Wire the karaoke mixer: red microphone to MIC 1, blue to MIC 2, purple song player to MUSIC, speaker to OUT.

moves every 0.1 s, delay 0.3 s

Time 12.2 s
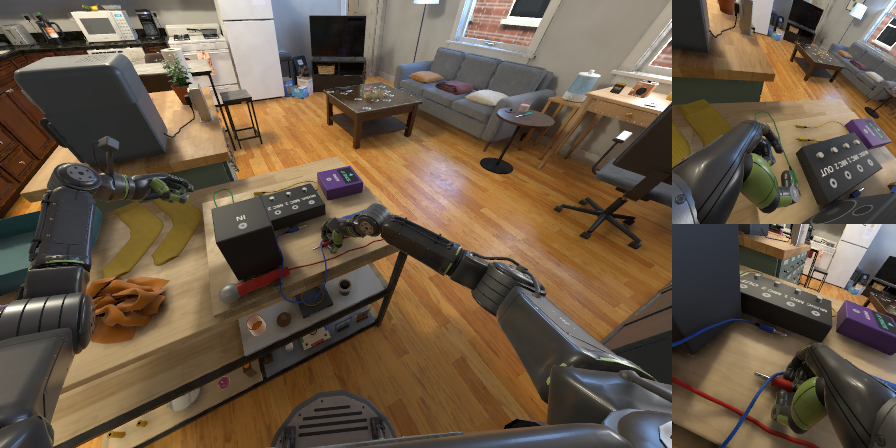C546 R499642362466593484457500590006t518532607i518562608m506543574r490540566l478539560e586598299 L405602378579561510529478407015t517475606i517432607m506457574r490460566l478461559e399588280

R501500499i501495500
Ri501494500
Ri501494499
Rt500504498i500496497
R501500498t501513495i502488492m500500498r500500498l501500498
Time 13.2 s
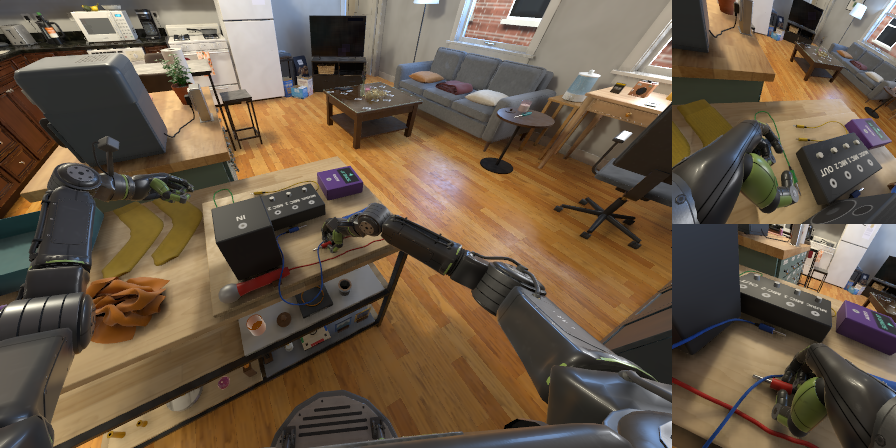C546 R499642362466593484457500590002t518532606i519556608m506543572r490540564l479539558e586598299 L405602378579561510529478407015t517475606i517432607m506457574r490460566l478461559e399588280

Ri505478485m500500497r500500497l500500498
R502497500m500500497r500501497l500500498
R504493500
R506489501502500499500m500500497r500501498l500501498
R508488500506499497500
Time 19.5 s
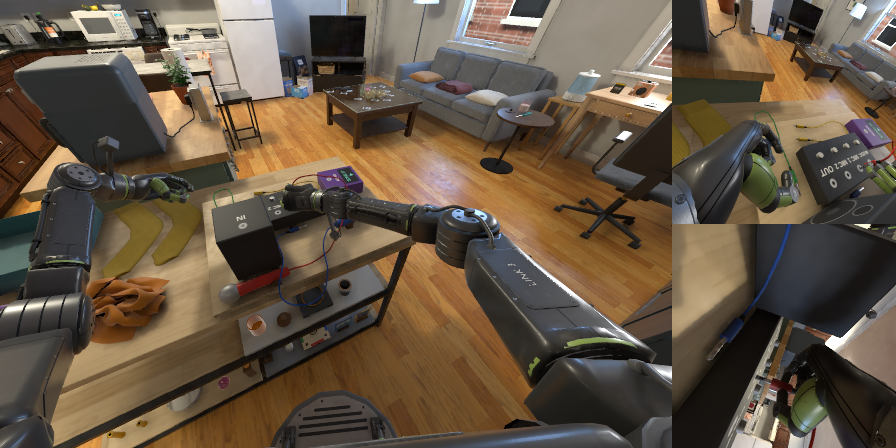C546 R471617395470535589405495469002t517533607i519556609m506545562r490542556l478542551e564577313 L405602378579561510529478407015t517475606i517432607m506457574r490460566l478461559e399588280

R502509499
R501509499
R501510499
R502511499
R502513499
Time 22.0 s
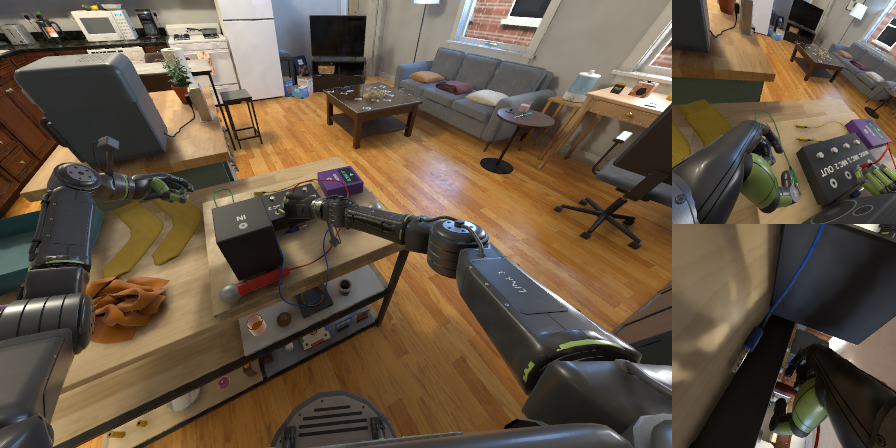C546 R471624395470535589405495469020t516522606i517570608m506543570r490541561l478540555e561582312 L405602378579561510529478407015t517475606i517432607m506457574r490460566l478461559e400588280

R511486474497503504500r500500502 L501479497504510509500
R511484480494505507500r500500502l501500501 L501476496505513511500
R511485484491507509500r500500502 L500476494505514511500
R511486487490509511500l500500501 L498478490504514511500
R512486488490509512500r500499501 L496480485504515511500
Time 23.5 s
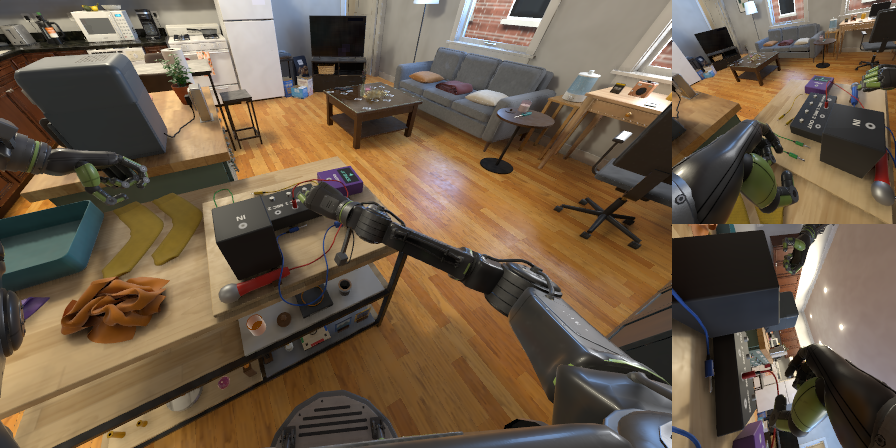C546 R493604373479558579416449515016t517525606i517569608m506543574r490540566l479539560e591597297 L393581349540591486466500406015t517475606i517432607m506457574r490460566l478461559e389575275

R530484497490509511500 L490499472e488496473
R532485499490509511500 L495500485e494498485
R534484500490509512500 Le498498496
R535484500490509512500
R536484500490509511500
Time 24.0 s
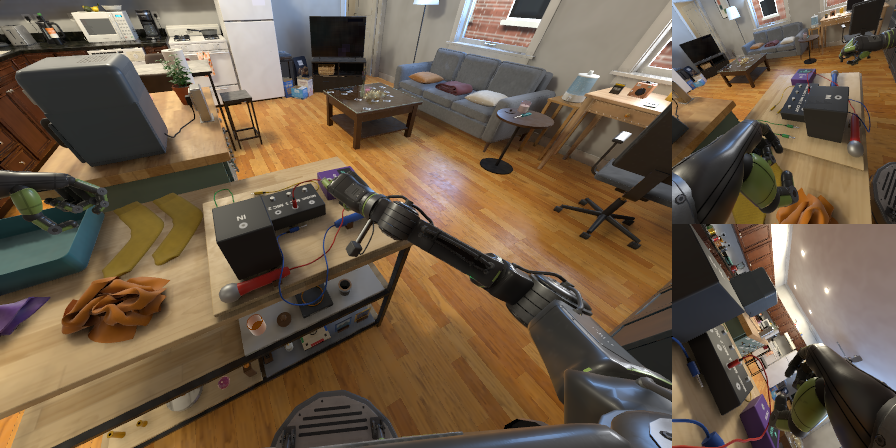C546 R508597371478568570433437540016t517525606i517569608m506543574r490540566l479539560e599598292 L384581329534593485459500409015t517475606i517432607m506457574r490460566l478461559e378574256

R537483500490510511500
R537483501490509511500
R532486501492507509500
R524490501494505506500
R513495500497503503500
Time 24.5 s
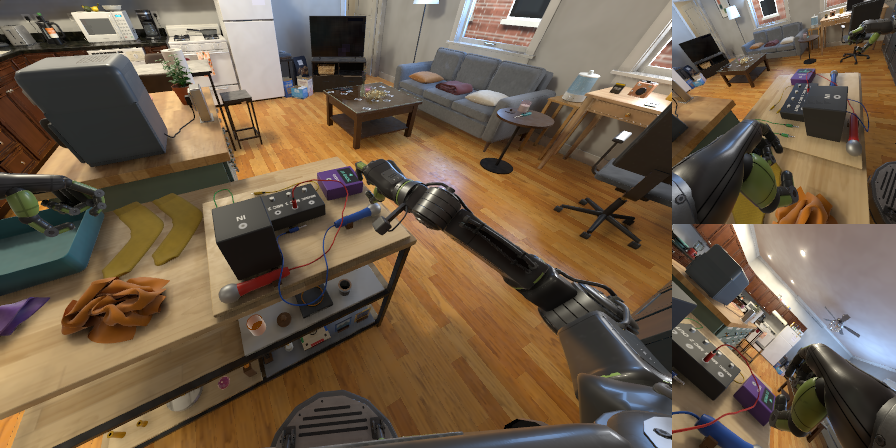C546 R527589371474575561457434562016t517525606i517569608m506543574r490540566l479539560e609595286 L384581328534593485458500409015t517475606i517432607m506457574r490460566l478461559e378574254

R505497500
hold
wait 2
B501497500
B504491500
B507484501
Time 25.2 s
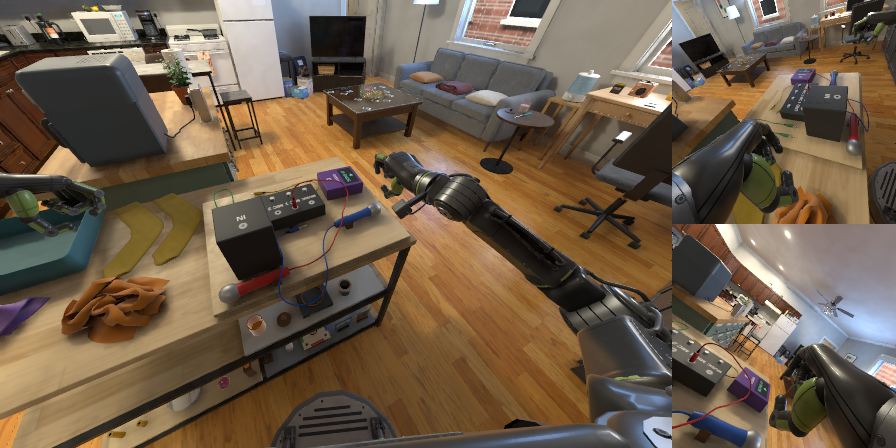C546 R535586371472577557466436569016t517525606i517569608m506543574r490540566l479539560e614591283 L384581328534593484458500409015t517475606i517432607m506457574r490460566l478461559e378574255

B510478501
B512472501
B515466501
B517461502
B519456502
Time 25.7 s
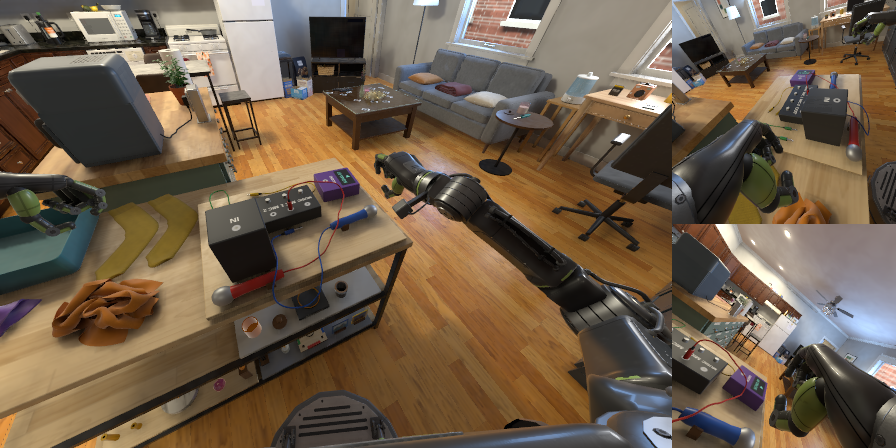C546 R535585371472577558466436569016t517525606i517569608m506543574r490540566l479539560e615591283 L385581329534593485459500409015t517475606i517432607m506457574r490460566l478461559e379574255

B521451502
L502498499 B524447502
B525443502
B526440502
B527438502
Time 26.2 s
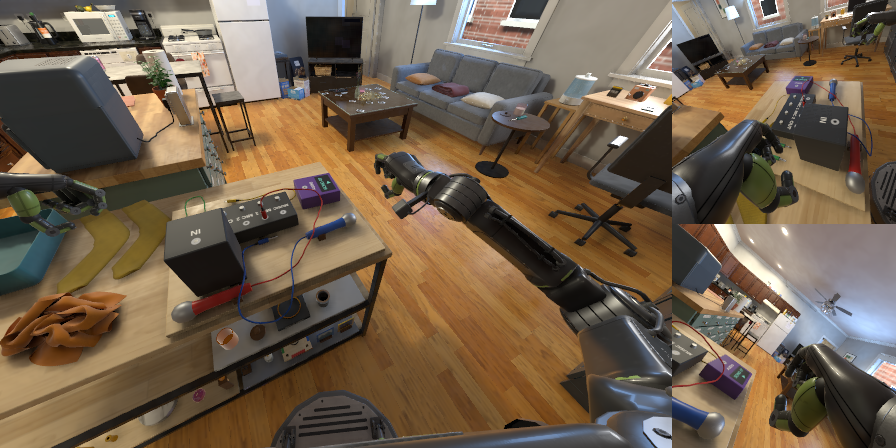C546 R535585371472577557466436569016t517525606i517569608m506543574r490540566l479539560e615591283 L384581329534593485458500409015t517475606i517432607m506457574r490460566l478461559e378574255

B529436503
B529435503
B529434503
B529433502
B529433502
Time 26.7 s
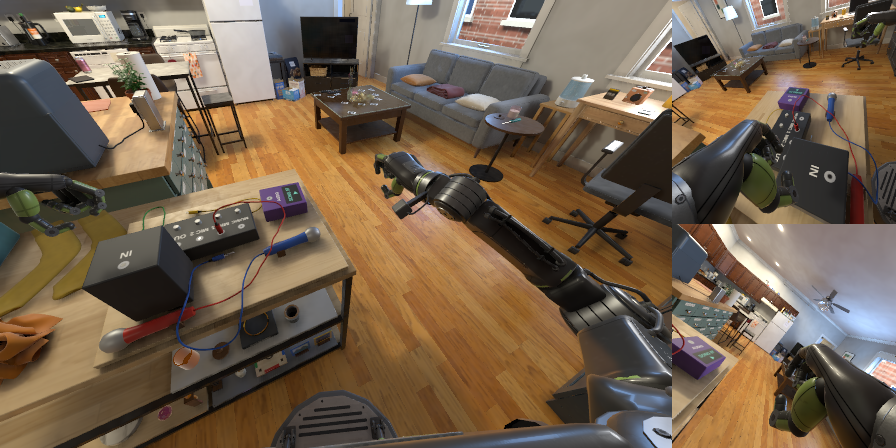C546 R535586371472577557466436569016t517525606i517569608m506543574r490540566l479539560e614591283 L384581328534593485458500409015t517475606i517432607m506457574r490460566l478461559e378574255

B529435502
B528437503
B527439503
B525443502
B524446502
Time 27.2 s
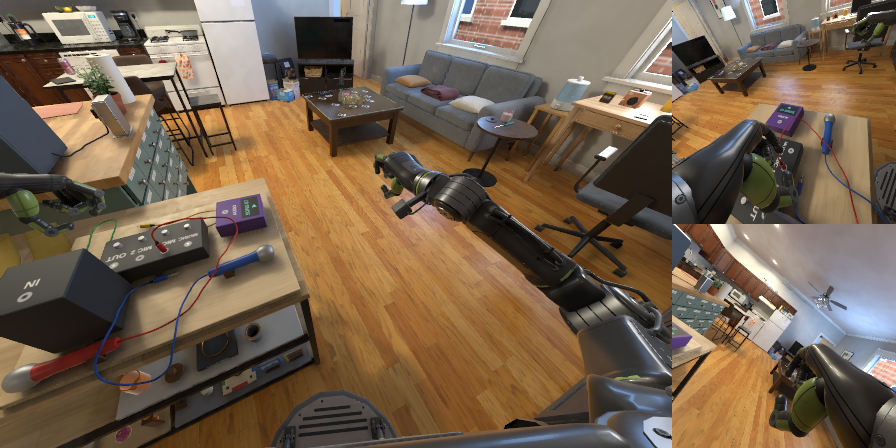C546 R535586371472577557466436569016t517525606i517569608m506543574r490540566l479539560e613591283 L384581328534593484458500409015t517475606i517432607m506457574r490460566l478461559e377574254

B522449502
B520454502
B517459501
B515465501
B513471501
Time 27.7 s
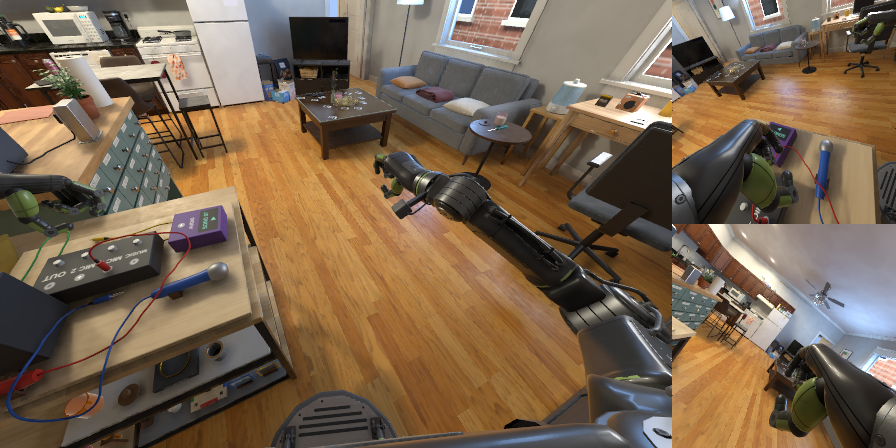C546 R535586371472577557466436569016t517525606i517569608m506543574r490540566l479539560e613591282 L384581328534593484459500409015t517475606i517432607m506457574r490460566l478461559e377574254

B511477501
B508483501
B505489501
B502495501
B502497503
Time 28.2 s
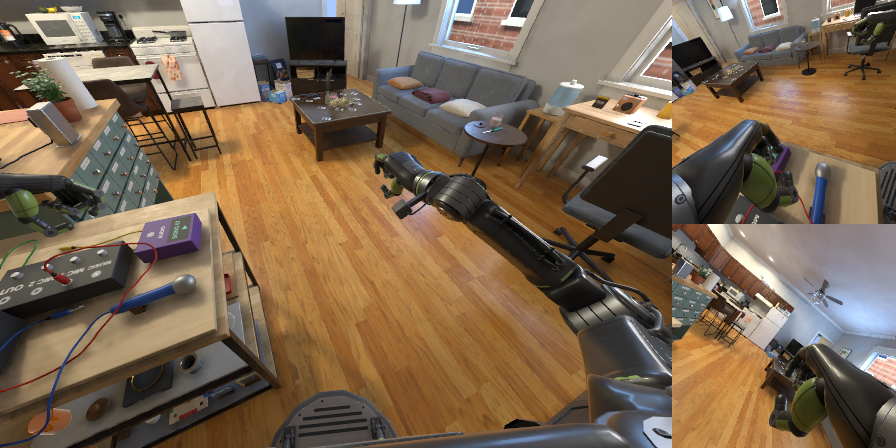C546 R534586371471577557466436569016t517525606i517569608m506543574r490540566l479539560e613591282 L384581328534593484459500409015t517475606i517432607m506457574r490460566l478461559e377574254

B505496507
B511493513
B516489519
B521485525
B525482530
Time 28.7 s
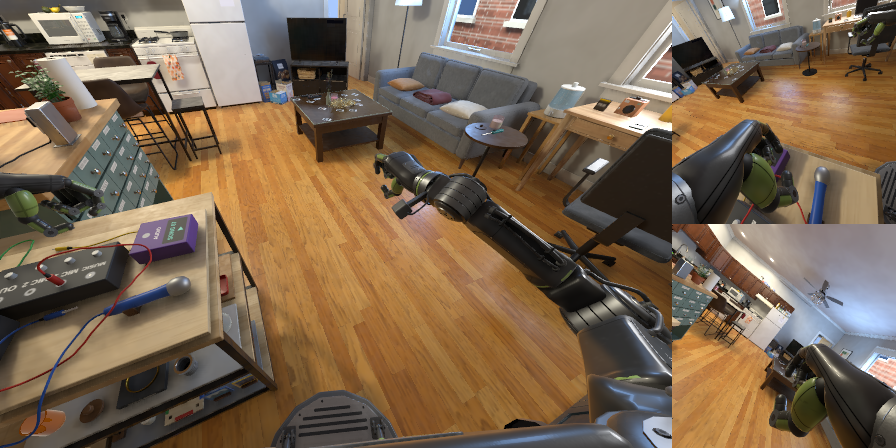C546 R535585371472577558466436569016t517525606i517569608m506543574r490540566l479539560e614591283 L384581328534593485459500409015t517475606i517432607m506457574r490460566l478461559e378574255

B529479535
B533477540
B538475545
B542472550
B545469554
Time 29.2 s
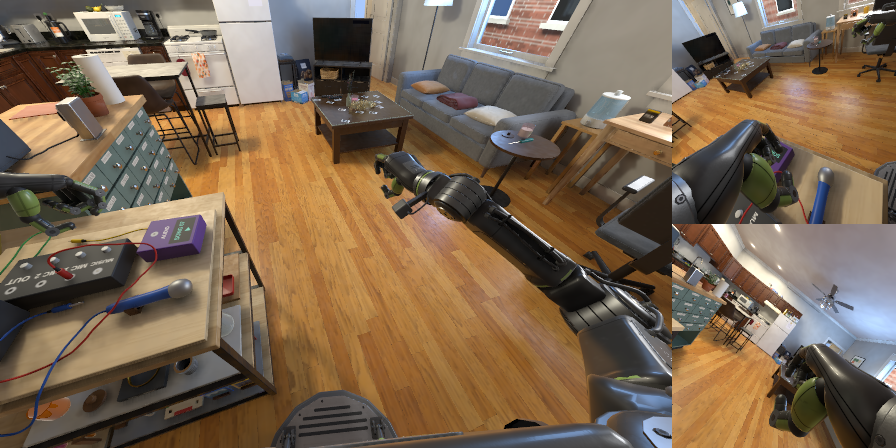C546 R535586371472577557466436569016t517525606i517569608m506543574r490540566l479539560e614591283 L384581329534593485458500409015t517475606i517432607m506457574r490460566l478461559e378574255

B548468557
B551466560
B554465564
B557463567
B558462569
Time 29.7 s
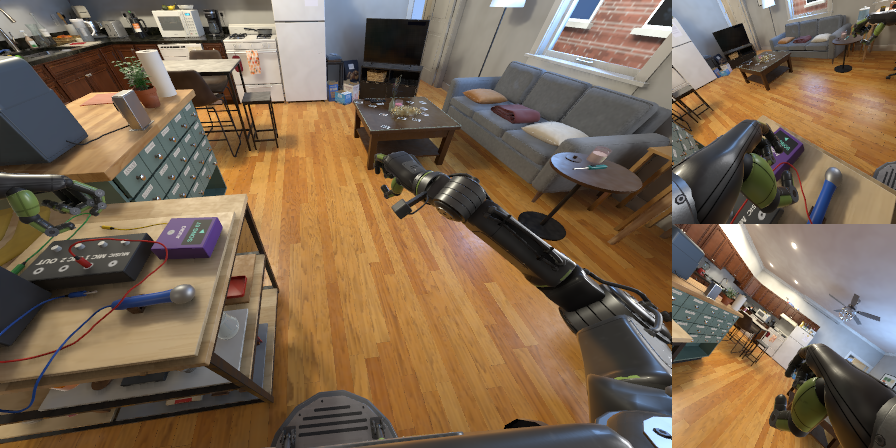C546 R535586371472577557466436569016t517525606i517569608m506543574r490540566l479539560e614591283 L384581329534593485459500409015t517475606i517432607m506457574r490460566l478461559e377574255

B560461571
B561461572
B562460572
B563459573
B562460573
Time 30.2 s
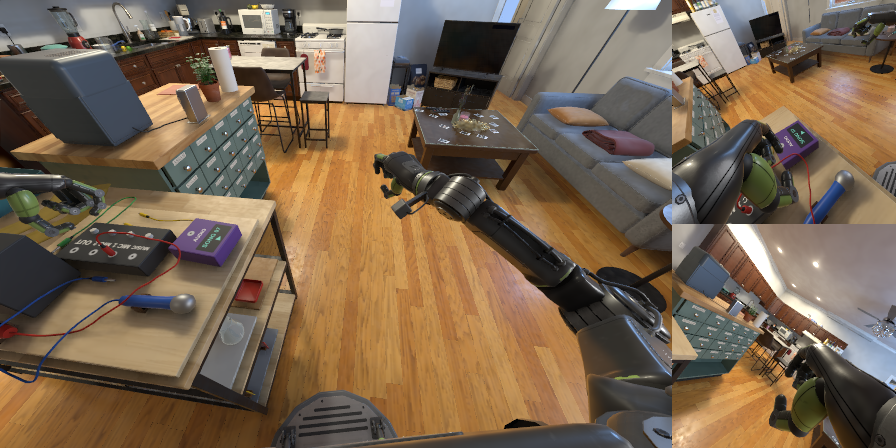C546 R535586371472577557466436569016t517525606i517569608m506543574r490540566l479539560e613591283 L384581329534593485459500409015t517475606i517432607m506457574r490460566l478461559e377574255

B562460573
B561461572
B560462571
B558463568
B556463566
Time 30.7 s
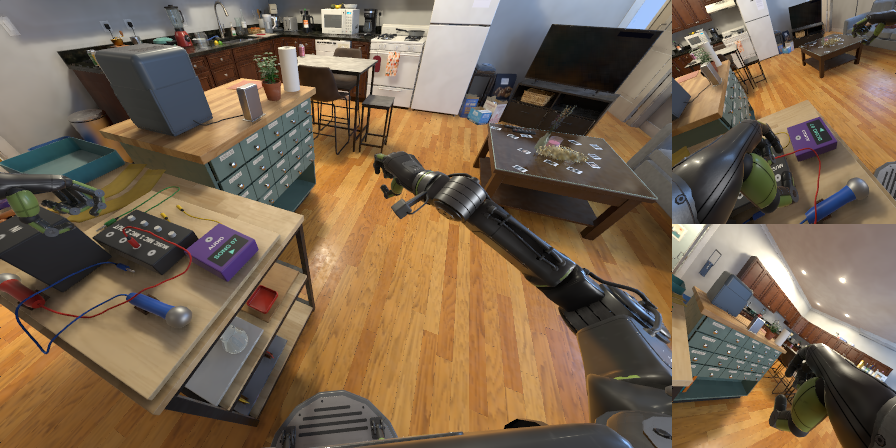C546 R534586371472577557466436569016t517525606i517569608m506543574r490540566l479539560e613591283 L384581328534593485459500409015t517475606i517432607m506457574r490460566l478461559e377574255

B553464563
B551466561
B547469557
B544471553
B541472548
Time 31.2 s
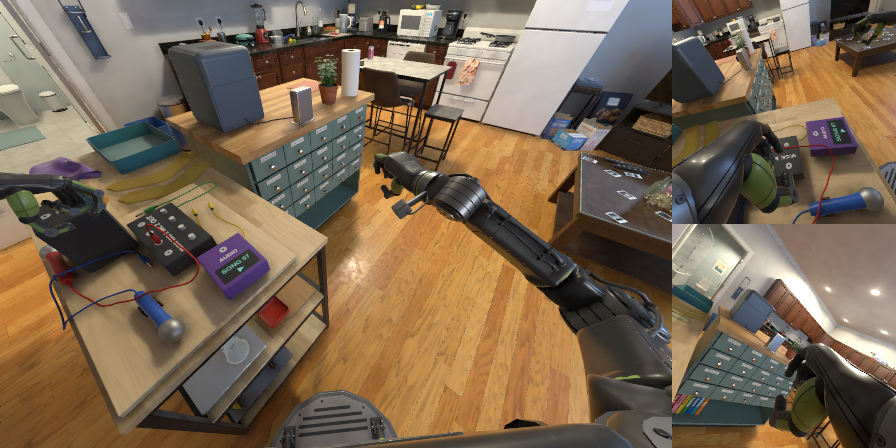C546 R535586371472577557466436569016t517525606i517569608m506543574r490540566l479539560e614591283 L384581328534593485459500409015t517475606i517432607m506457574r490460566l478461559e377574254

B537474544
B533477540
B529480535
B524483529
B519487523
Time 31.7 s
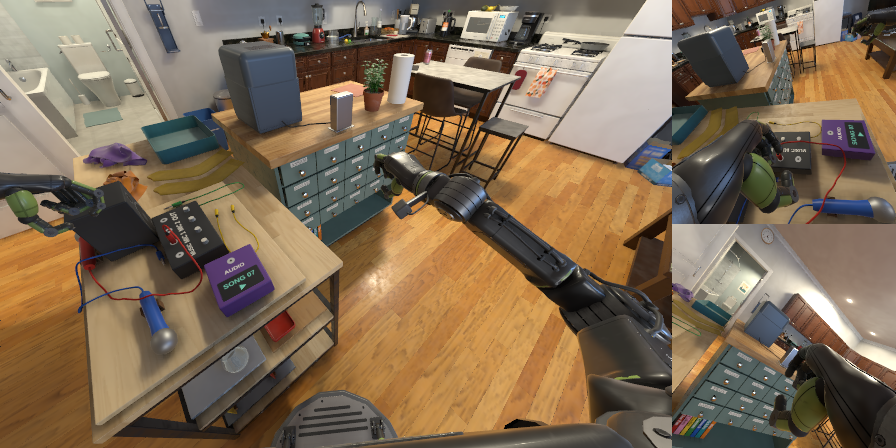C546 R535586371472577557466436569016t517525606i517569608m506543574r490540566l479539560e614591282 L384581328534593484459500409015t517475606i517432607m506457574r490460566l478461559e377574254

B515490518
B510493512
B505496506
hold
hold
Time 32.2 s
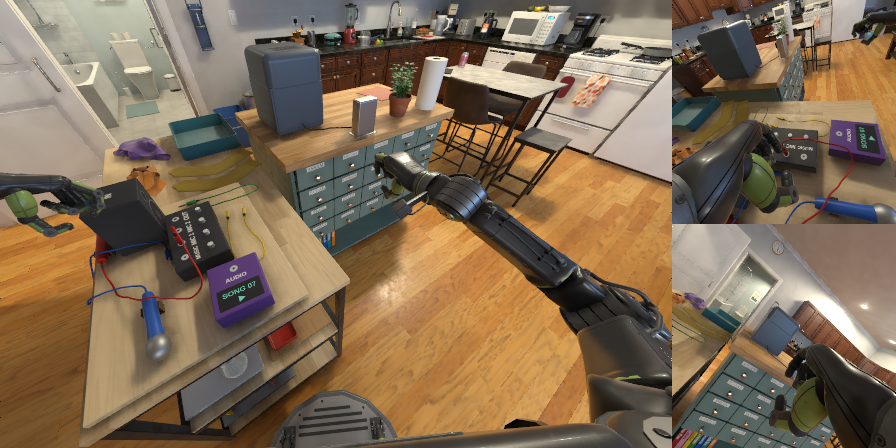C546 R535586371472577557466436569016t517525606i517569608m506543574r490540566l479539560e614591282 L384581328534593484459500409015t517475606i517432607m506457574r490460566l478461559e377574254

hold
hold
hold
hold
hold
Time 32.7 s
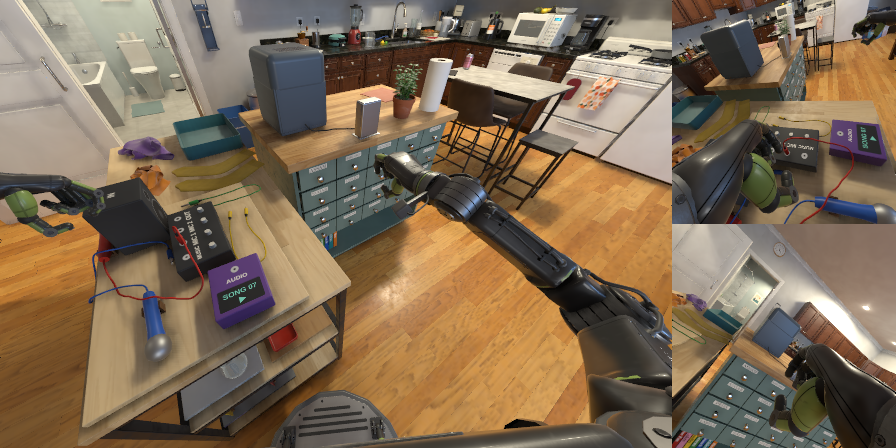C546 R535585371472577558466436569016t517525606i517569608m506543574r490540566l479539560e614591283 L384581328534593485459500409015t517475606i517432607m506457574r490460566l478461559e378574255

hold
B501500500
B507504500
B515508500
B518510500
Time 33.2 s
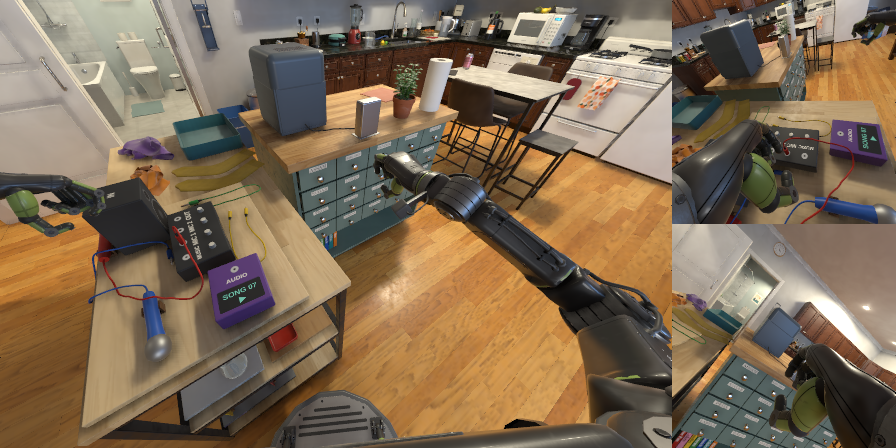C546 R535585371472577557466436569016t517525606i517569608m506543574r490540566l479539560e614591283 L384581328534593485458500409015t517475606i517432607m506457574r490460566l478461559e378574255

B511506500
hold
hold
hold
hold
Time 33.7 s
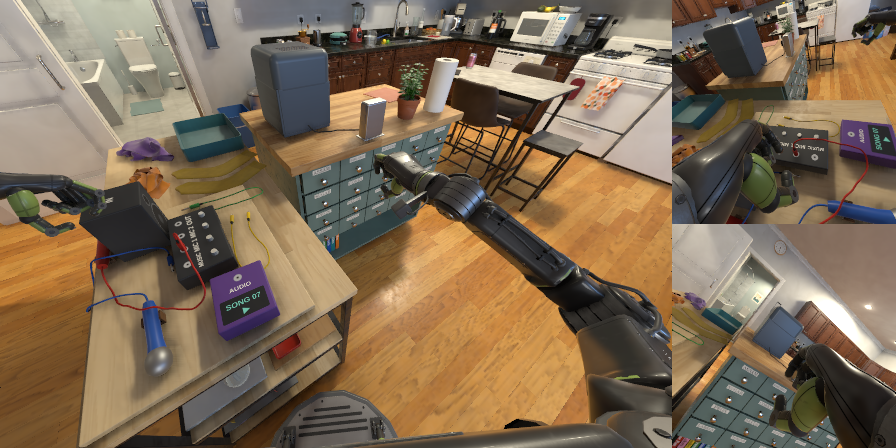C546 R535586371472577557466436569016t517525606i517569608m506543574r490540566l479539560e615591281 L384582328535592484459500409015t517475606i517432607m506457574r490460566l478461559e379574253

hold
hold
hold
hold
hold
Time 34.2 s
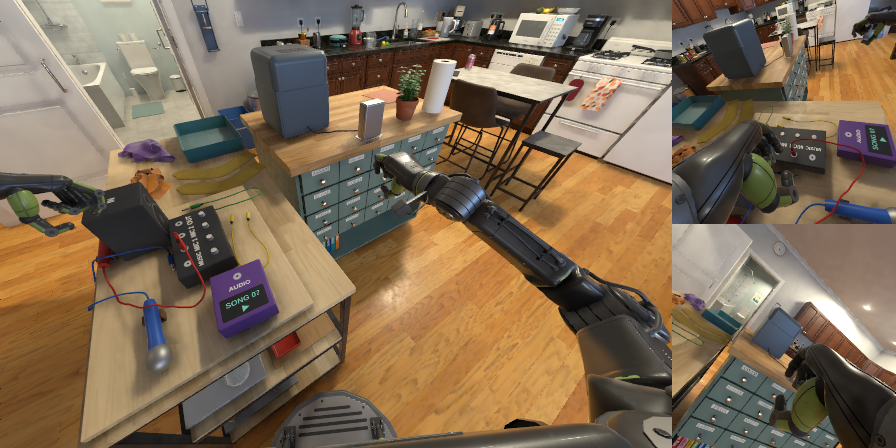C546 R535586371472577557466436569016t517525606i517569608m506543574r490540566l479539560e614591283 L384581329534593484458500409015t517475606i517432607m506457574r490460566l478461559e377574255

L499508500t500504500i500496500
L496519504t498512505i498485507
L494528506t499516514i498478518
L493534507t500519517i498484516
L493536508t501512512
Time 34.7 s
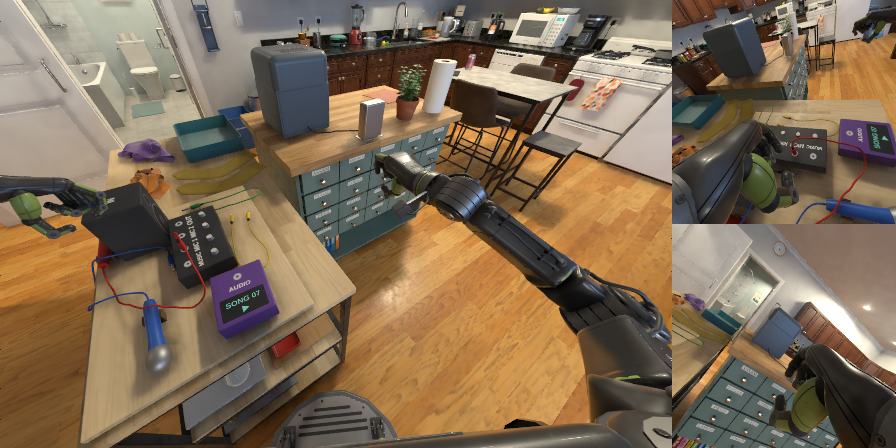C546 R535585371472577557466436569016t517525606i517569608m506543574r490540566l479539560e614591283 L383584329534593484458500409019t517477606i517429608m506457574r490460566l478461559e377575255

L494536508500499501500i500498502
R501499499 L494536508t499501501
L495536508t498501500
L495536508t499502500
L496536509500499500500
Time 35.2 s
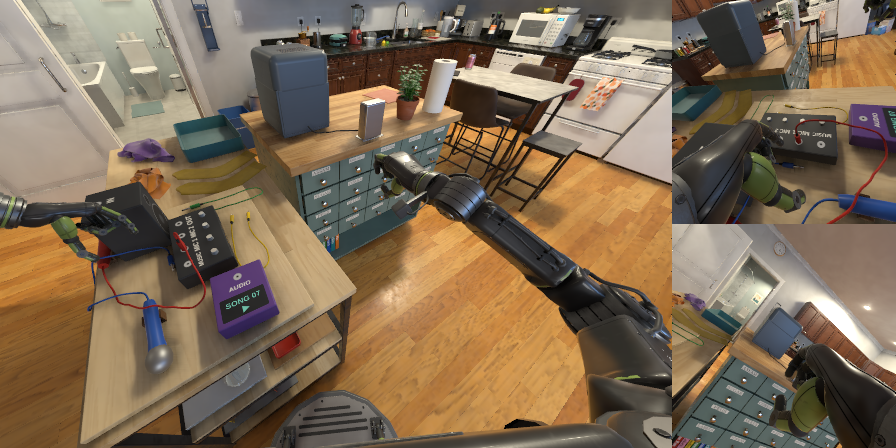C546 R535586371472577557466436569016t517525606i517569608m506543574r490540566l479539560e614591283 L379603333534593484459500409049t517497624i515409626m506457574r490460566l478461559e380580255

L497536510t500501500
L498535510501499501500
L500528509
L501519506
L501508503
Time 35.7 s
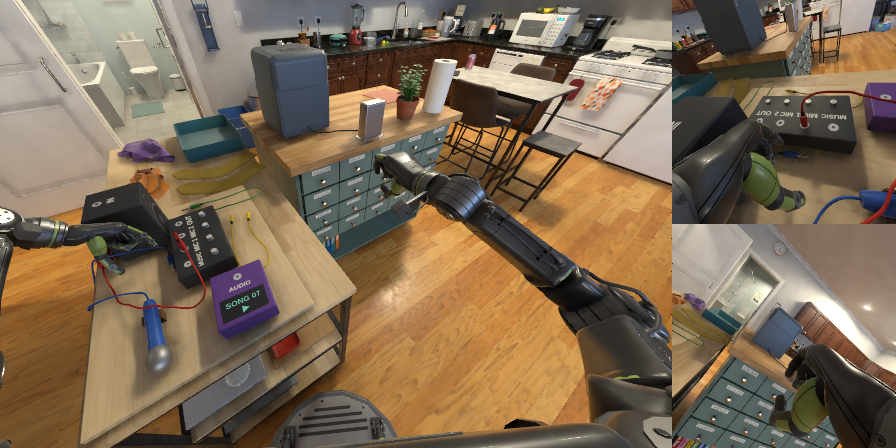C546 R535586371472577557466436569016t517525606i517569608m506543574r490540566l479539560e614591283 L377623339535592485460500408051t515498624i515408626m506457574r490460566l478461559e384586260

L500503501
Ll501499500
hold
hold
L501498497l500500501
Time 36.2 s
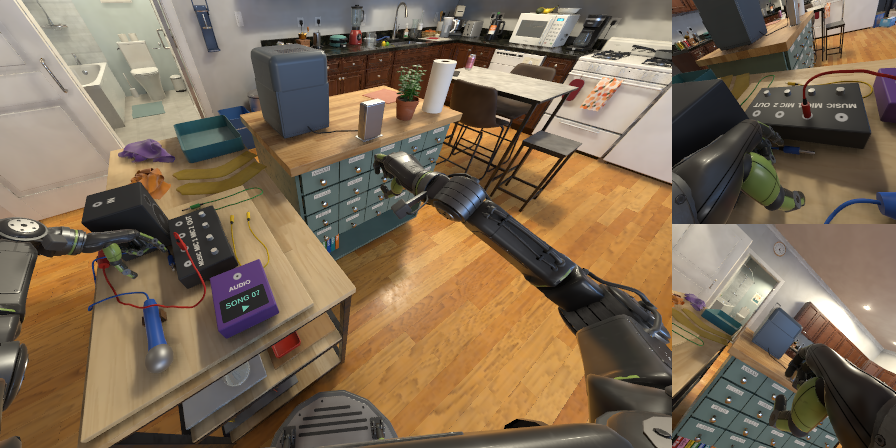C546 R534586371472577557466436569016t517525606i517569608m506543574r490540566l479539560e613592283 L376631342534593487461501408051t515498624i515408626m506457574r490460566l479461559e386589264

L504498495498499499500
L509501496498494499500
L513503498499488499500
L515504499500485499500
L514505500501485500500l500500499
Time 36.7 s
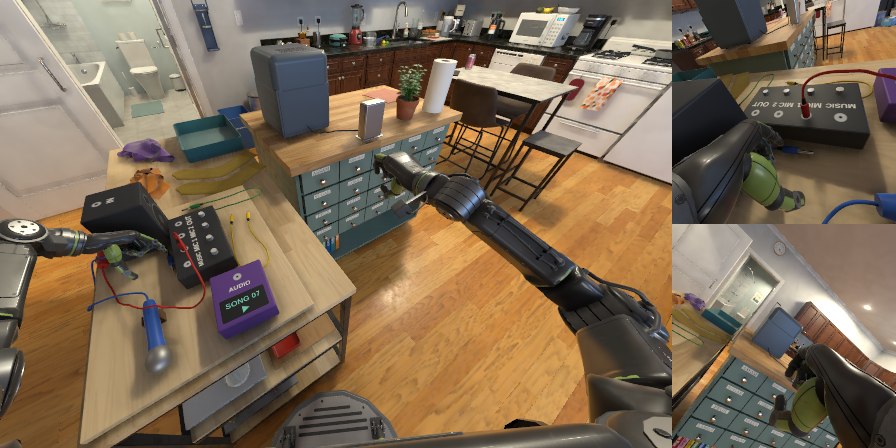C546 R534586371472577557466436569016t517525606i517569608m506543574r490540566l479539560e614591283 L378631340534593486463500407051t515498624i515408626m506457574r490460566l479461560e386589261

L510508501500490500500
L506510502
L504510502500500500500
L502508501
L501505499
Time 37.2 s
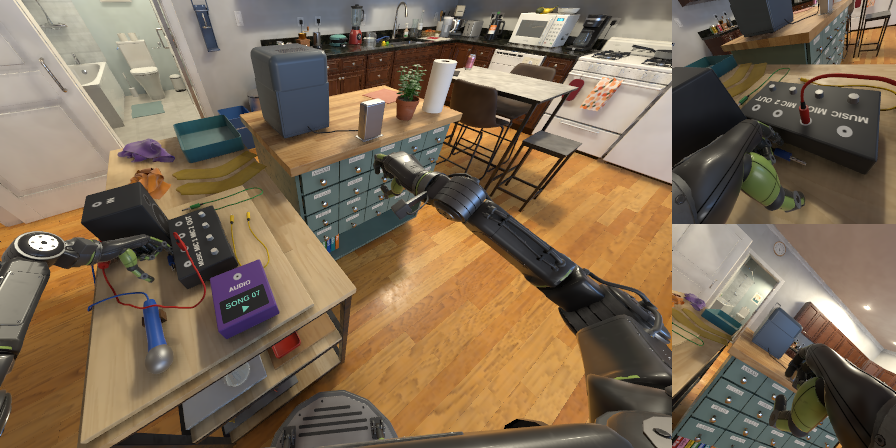C546 R535586371472577557466436569016t517525606i517569608m506543574r490540566l479539560e614591283 L384635341537593494484500401051t515498624i515408626m506457574r490460566l479461559e385596251

L501503499i501499499
Lt500498500
Lt500493500i501504500m500500499r500500499
Lt500489501i501510501m500500497r500500497l500500497
Lt499492501i500507501
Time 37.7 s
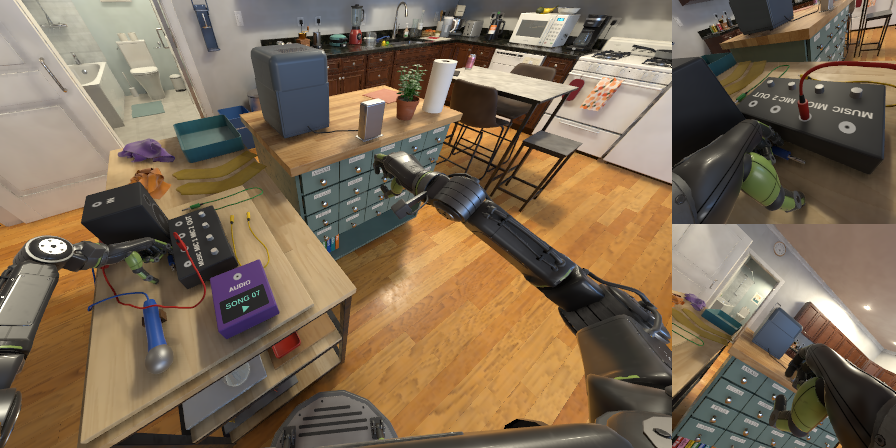C546 R534585371472577557466436569016t517525606i517569608m506543574r490540566l479539560e614591283 L384639342537593494484500401051t516499624i515409625m506457574r490460566l479461559e387597251

L502501498t500492499i500507500m500500497r500500497
L501499497t500480497i500517499m500500497r500500497l500500498
L500497496t502467493i502530495m500500497l501499498
L498497493t503468491i503533493m500500497r500500497l501499498e495496493
L497497490i502521494m500500497r500500497l501499498
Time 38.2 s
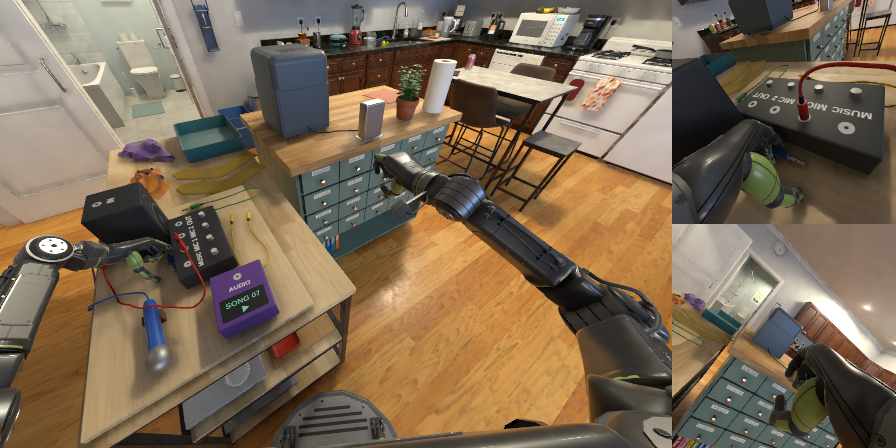C546 R534586371472577557466436569016t517525606i517569608m506543574r490540566l479539560e613591283 L384639342537593494484500401039t516491624i516416626m506456571r491460563l479461556e387597252

L496498486t501493497i501508498m500500497l500500498
L496498484t500503501i500497502m500500497r499499497l500500498
L496498484t500503501i500498501l500499498
L495498485t497535504i497465501m500500509r500500508l500501507
L497499489t497528498i497475488
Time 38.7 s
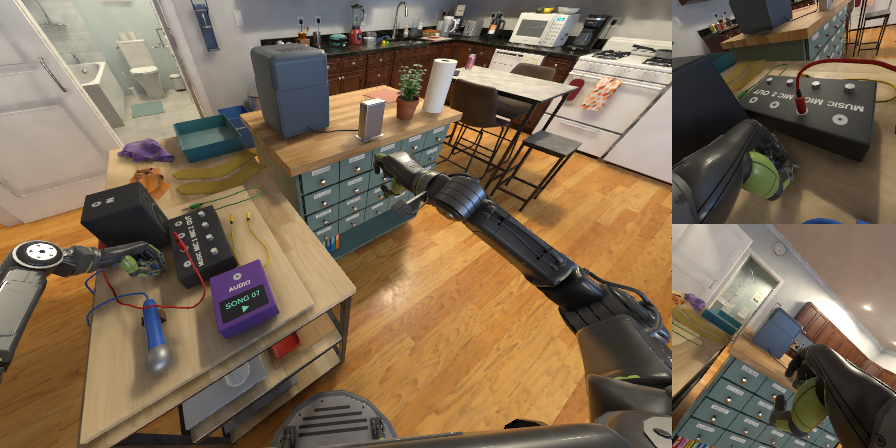C546 R534585371472577557466436569016t517525606i517569608m506543574r490540566l479539560e614591283 L383638337537593494484500401000t518459617i518447621m506456566r491460559l479460553e385596247

L499499494t498518490i498482488
Lt501492495i501504500m500499500r499500500l500500501
Lt499503498i500499496m500500501r499500500l500500501
Lt500501495i501500494
Lt498506494i500497492m500500501r500500501
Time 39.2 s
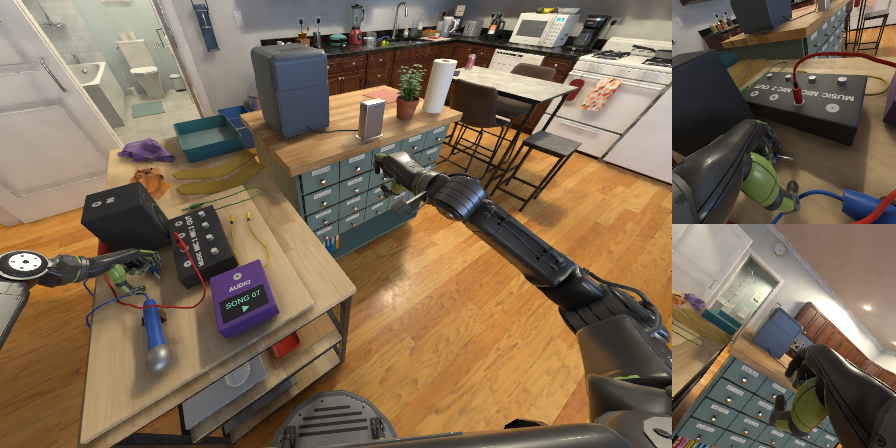C546 R535585371472577557466436569016t517525606i517569608m506543574r490540566l479539560e614591283 L381638332537593494484500401032t516486616i515422613m506457574r490460566l479461559e383595241

Lt500502496
Lt500501498
Ll500500499
hold
L501498500t501495498i501504499
L499496501
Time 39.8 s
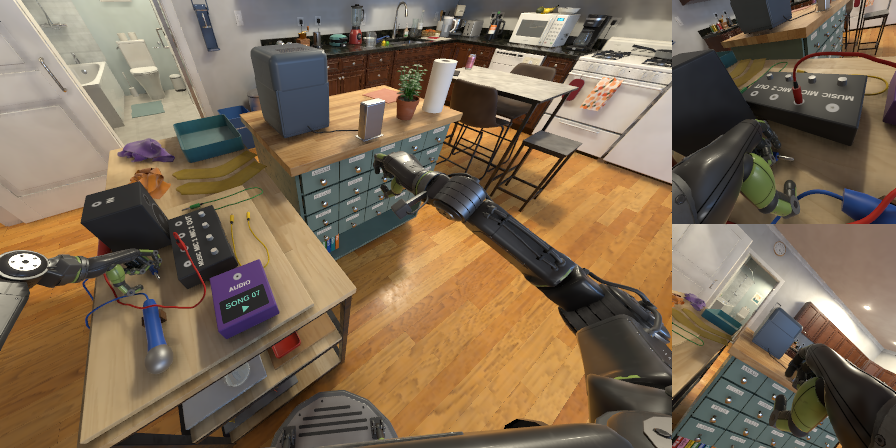C546 R534585371472577557466436569016t517525606i517569608m506543574r490540566l479539560e614591283 L381638332537593494484500401032t516485608i516421609m506456574r490460566l478461560e383595241

L497495504500501500500i500504499
L495496509500504500500t500495499i500505499
L493498513500507500500i500505500
L493500515
L495502513
L497506507t501499500
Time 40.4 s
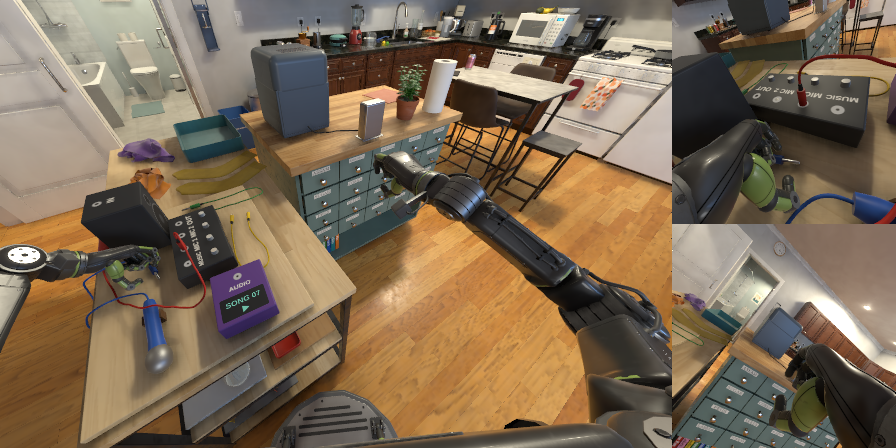C546 R535585371472577557466436569016t517525606i517569608m506543574r490540566l479539560e614591283 L379637334537593493481500402024t516480607i516426608m506456574r490460566l478461559e383594245

L499509502
L499509500t500501500i500502499
L500507499i500500499
L500504498t500499500
L499501495t500499500i500499500
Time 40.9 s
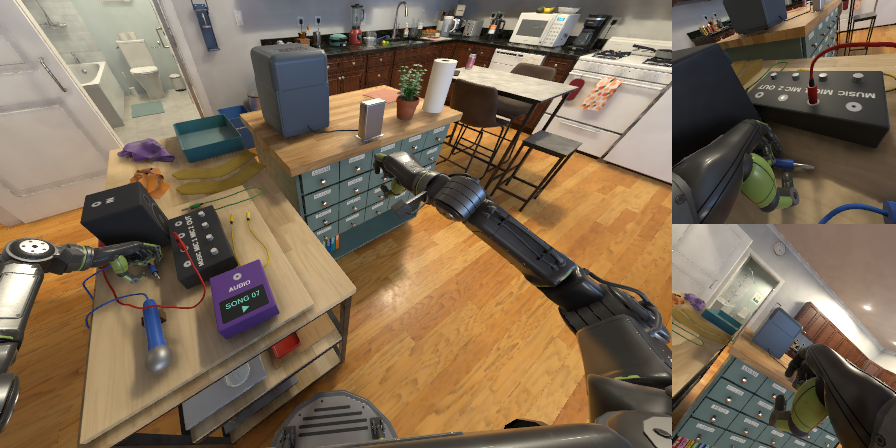C546 R534585371472577557466436569016t517525606i517569608m506543574r490540566l479539560e614591283 L376640339537593491477500403018t517477606i517430608m506456574r490460566l478461559e386594255

L497499493
L497499491
L497499492
L498499493
L499498495
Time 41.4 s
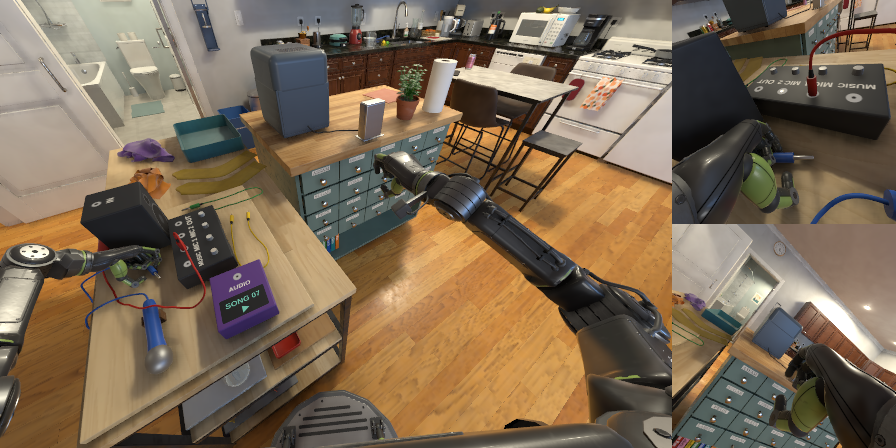C546 R535585371472577557466436569016t517525606i517569608m506543574r490540566l479539560e614591283 L375642338536593491477500403018t517476606i517430607m506456574r490460566l478461559e386594254

L500498498
hold
hold
hold
hold
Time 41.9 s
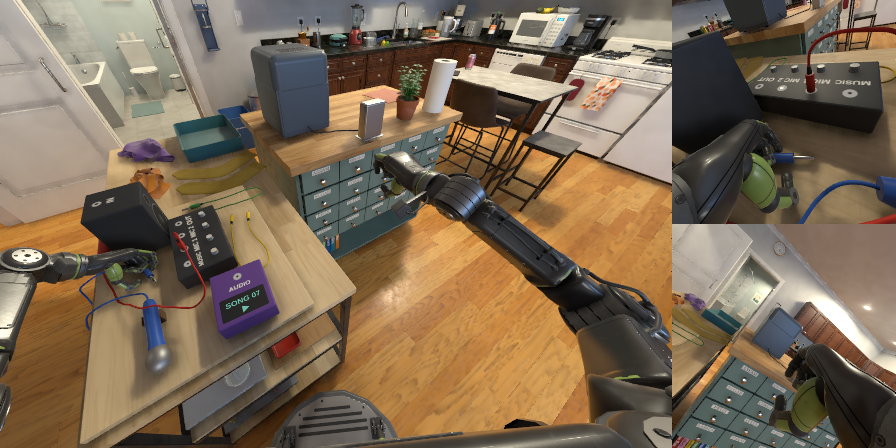C546 R535585371472577557466436569016t517525606i517569608m506543574r490540566l479539560e614591283 L374642335536593491477500403018t517476606i517430607m506456574r490460566l478461559e385594252

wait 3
L500499502500506500500
L499500504500512500500
L501501504500511500500
L502501501500508500500
L501501499l501500500
hold
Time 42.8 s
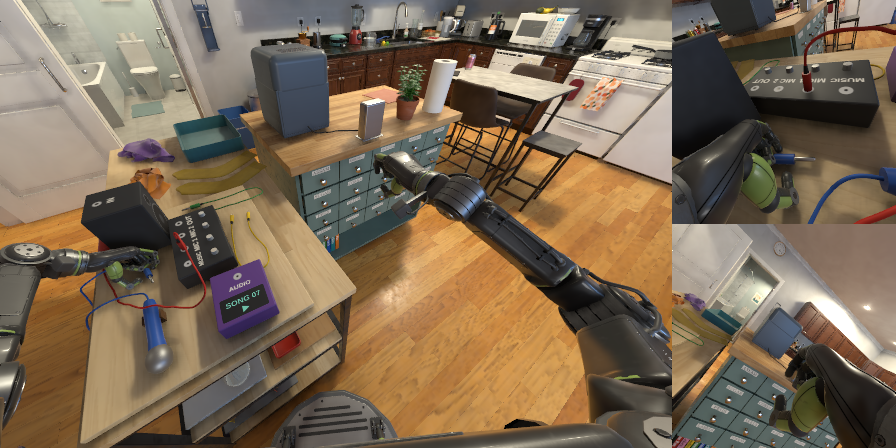C546 R535585371472577557466436569016t517525606i517569608m506543574r490540566l479539560e614591283 L373643337536593488467500406018t517476606i517430607m506456574r490460566l478461559e387593258

hold
Ll500500501
Lt499500501
Lm499501501
Lt500495501i501504501
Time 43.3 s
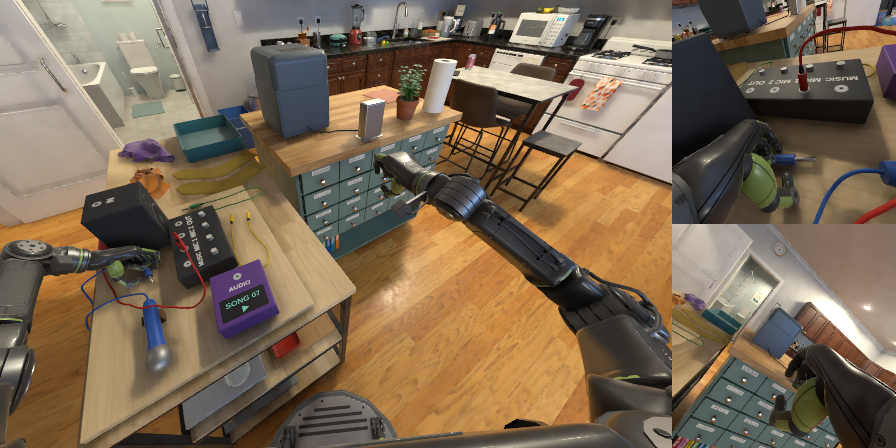C546 R534585371472577557466436569016t517525606i517569608m506543574r490540566l479539560e614591283 L373643337535593486462500407018t517476606i517430607m506456574r490460566l479461559e388591263

Lt500495500m500500501
Li500505500
L501500499i500505500
Li500505500
Lt500498500i500500499
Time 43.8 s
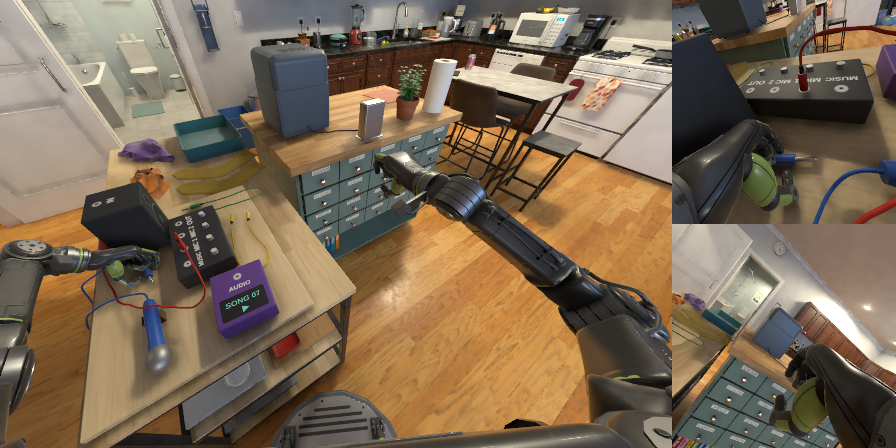C546 R534585371472577557466436569016t517525606i517569608m506543574r490540566l479539560e614591283 L373643337535593486462500407014t518474607i518433608m506457574r490460566l479461560e388591263

Lt500497500i500499500
Lt500497500
Lt500496500
hold
Lt500497500
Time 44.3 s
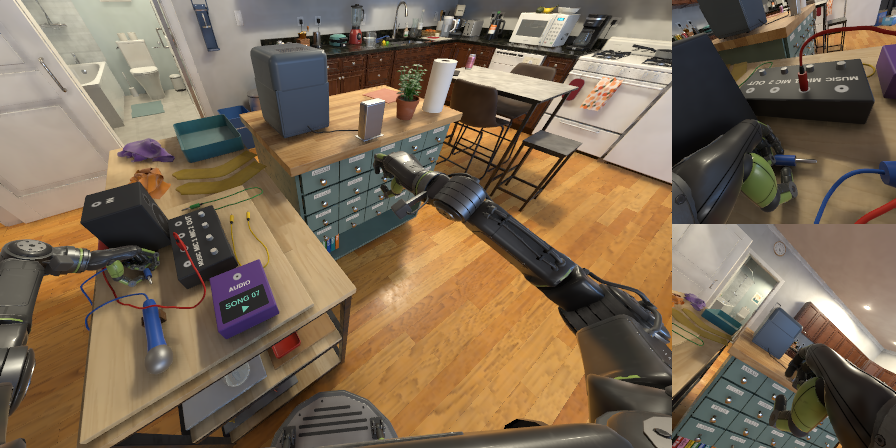C546 R534585371472577557466436569016t517525606i517569608m506543574r490540566l479539560e614591283 L373643337535593486462500407008t518470606i518435608m506457574r490460566l479461560e388591263

hold
hold
Lt500499498i501505498m500500499r500500499l500500499
Lt501490494i502513494m500500497r500500497l500500497
Lt502483489i504519489l501500497
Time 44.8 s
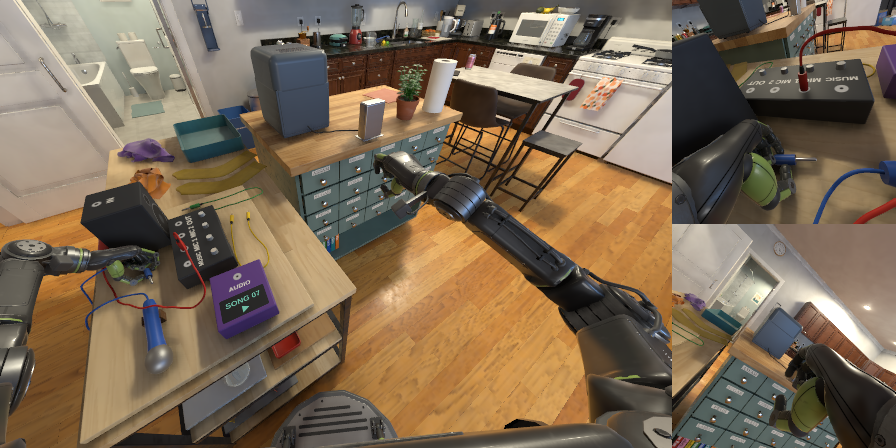C546 R534585371472577557466436569016t517525606i517569608m506543574r490540566l479539560e614591283 L373643337535593486462500407005t518466606i518435608m506456574r490460566l479461560e388591263

L501500499t502482489i503518489m500500497r500500497
Lt502483491i503517491m500500497r500500497l501499497
Lm500500497
L502499499m500500497r500500497
Lt502484490m500500497r500499497l500500498
